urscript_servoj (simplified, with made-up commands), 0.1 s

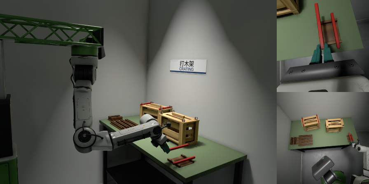R joints 116 41 -95 109 -131 65 -11, 719 -255 877, 60 0 -80, 0 -100 1, 12. Torso joints 494. Base. Camera 1 -1080 1355, 53 84 -14, 85 -53 3
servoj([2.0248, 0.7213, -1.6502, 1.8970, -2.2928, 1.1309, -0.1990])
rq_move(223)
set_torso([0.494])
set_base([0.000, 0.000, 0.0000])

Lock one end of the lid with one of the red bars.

servoj([1.9714, 0.7168, -1.6166, 1.9754, -2.3388, 1.2040, -0.0970])
rq_move(254)
